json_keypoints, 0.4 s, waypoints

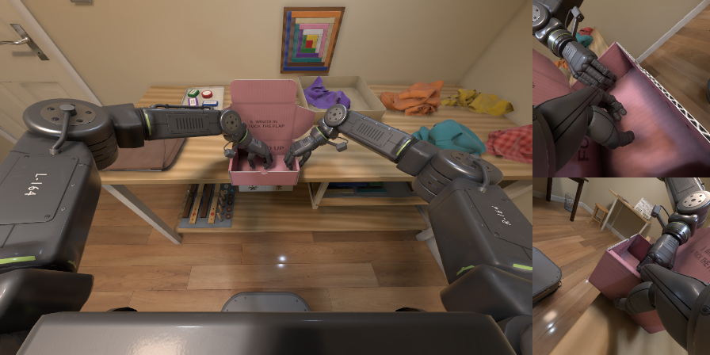R 541 -107 820, -14 8 -99, -13 99 10, 5, tips 13 39 103, 17 57 104, 3 57 104, -10 55 102, -24 75 92. L 550 24 817, 0 5 -100, -10 99 5, 27, tips 12 -20 104, 18 -61 106, 4 -58 105, -10 -59 102, -23 -61 91. Base. Head 0 52. Camera 130 0 1292, 61 0 -79, 0 -100 0
{"right": {"points": [557.4, -116.7, 938.9, 542.5, -119.1, 819.2, 539.3, -94.1, 821.8], "thumb": [12.6, 39.1, 103.1], "index": [17.3, 57.2, 104.2], "middle": [3.4, 56.8, 103.7], "ring": [-10.3, 55.4, 101.6], "little": [-23.6, 74.8, 91.8]}, "left": {"points": [550.5, 18.3, 936.6, 547.9, 47.5, 817.8, 552.6, 0.3, 815.6], "thumb": [12.4, -19.7, 104.0], "index": [18.0, -61.1, 105.9], "middle": [3.9, -58.4, 105.2], "ring": [-10.2, -59.1, 101.9], "little": [-22.9, -60.8, 91.2]}, "base": [0.0, 0.0, 0.000], "head": [0.000, 0.906]}

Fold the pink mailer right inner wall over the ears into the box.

{"right": {"points": [546.1, -117.0, 942.0, 532.9, -116.5, 822.3, 529.7, -96.9, 824.4], "thumb": [14.1, 53.7, 97.0], "index": [17.3, 49.0, 102.5], "middle": [3.4, 55.1, 103.8], "ring": [-10.3, 54.7, 101.6], "little": [-23.5, 74.6, 92.2]}, "left": {"points": [544.2, 19.0, 936.5, 542.0, 49.9, 817.9, 545.9, -0.1, 815.4], "thumb": [12.2, -19.6, 104.0], "index": [18.2, -66.9, 106.2], "middle": [3.9, -59.1, 105.2], "little": [-23.0, -60.6, 91.2]}, "base": [0.1, 0.0, 0.000]}
